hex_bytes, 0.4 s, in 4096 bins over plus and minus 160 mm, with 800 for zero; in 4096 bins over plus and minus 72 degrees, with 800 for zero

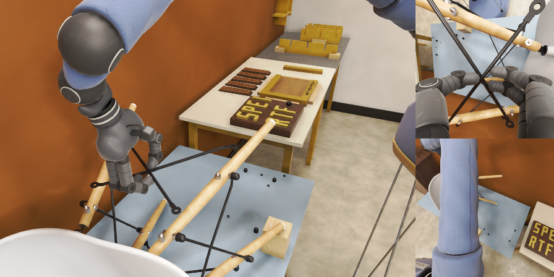R -132 446 583, 31 93 22, -41 34 -85, 16, tips 0 -21 158, 15 17 160, -15 18 160. Base. Camera 889, 0 51 86, 100 0 0

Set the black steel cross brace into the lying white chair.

6479199717EC7FF7FBFED800800800800800800800800800800800800
